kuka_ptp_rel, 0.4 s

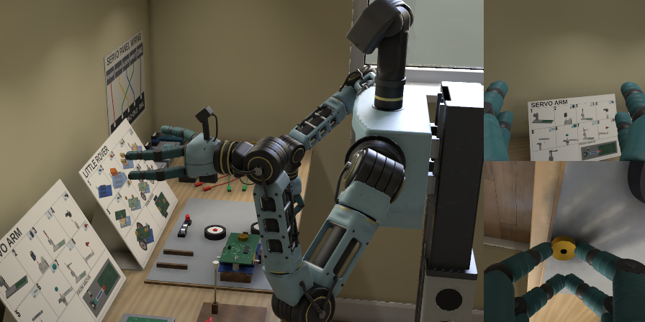R joints 49 86 -85 131 50 -76 39, 316 -374 31, 7 -27 -96, 96 26 0, 19, tips 19 -18 131, 19 17 131, -19 6 127, -19 -6 127. L joints 24 29 38 136 58 -85 88, 470 372 486, 98 -19 -7, -19 -98 3, 112, tips 19 66 131, 19 -66 131, -19 -66 131, -19 66 131. Torso joints 680. Base. Camera 82 1598 980, 17 -91 -37, -98 -18 0

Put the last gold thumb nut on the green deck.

R: PTP_REL {A1 0.97, A2 1.25, A3 1.03, A4 1.56, A5 1.60, A6 -1.26, A7 -0.63}
R: GRIP(5.3)
R: SET_thumb({thumb_x 0.0, thumb_y -7.2, thumb_z 2.6})
R: SET_index({index_x 0.0, index_y 11.3, index_z 4.4})
R: SET_middle({middle_x 0.0, middle_y 10.7, middle_z 3.8})
R: SET_ring({ring_x 0.0, ring_y -10.7, ring_z 3.8})
